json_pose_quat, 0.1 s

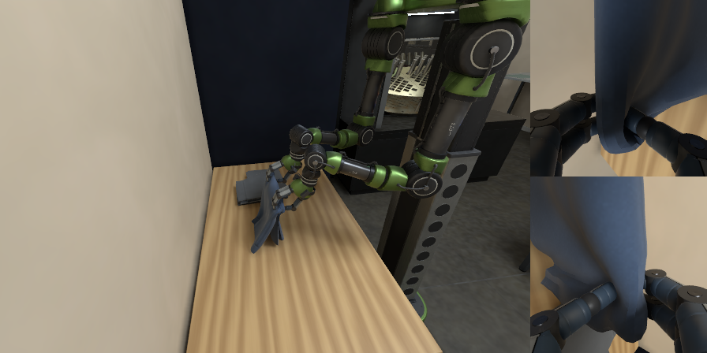R 568 -75 202, 78 1 -63, 63 0 78, 6, tips 0 -9 142, 12 13 146, -12 13 146. L 568 122 201, 78 0 -63, -63 0 -78, 5, tips 0 9 142, 12 -14 146, -12 -13 145. Base. Camera 665 829 761, -7 -86 -51, -99 10 -4
{"right": {"position": [0.568, -0.075, 0.202], "rotation": [0.303, 0.637, 0.639, 0.306], "gripper": 0.006, "thumb": [0.000, -0.009, 0.142], "index": [0.012, 0.013, 0.146], "middle": [-0.012, 0.013, 0.146]}, "left": {"position": [0.568, 0.122, 0.201], "rotation": [0.305, -0.639, 0.638, -0.304], "gripper": 0.005, "thumb": [0.000, 0.009, 0.142], "index": [0.012, -0.014, 0.146], "middle": [-0.012, -0.013, 0.145]}, "base": [0.000, 0.000, 0.000]}

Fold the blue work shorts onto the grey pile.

{"right": {"position": [0.570, -0.075, 0.227], "rotation": [0.316, 0.630, 0.632, 0.321], "gripper": 0.000, "thumb": [0.000, 0.005, 0.135], "index": [0.012, -0.002, 0.140], "middle": [-0.012, -0.001, 0.139]}, "left": {"position": [0.568, 0.122, 0.226], "rotation": [0.318, -0.632, 0.632, -0.316], "gripper": 0.000, "thumb": [0.000, -0.004, 0.135], "index": [0.012, 0.001, 0.140], "middle": [-0.012, 0.000, 0.140]}}
